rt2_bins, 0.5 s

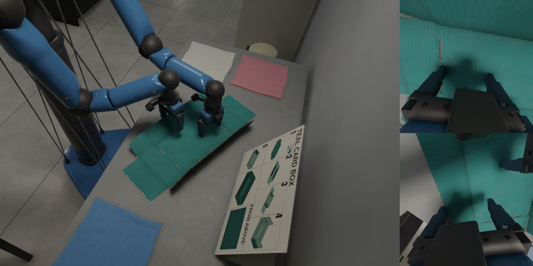R 429 -10 60, 3 -2 -100, 89 -45 4, 94. L 581 51 15, 2 -1 -100, -47 -88 0, 94. Base. Camera 721 -658 934, -15 58 -80, 94 33 6

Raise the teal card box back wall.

0 137 123 137 128 128 128 0 128 128 128 128 128 128 0 128 128 128
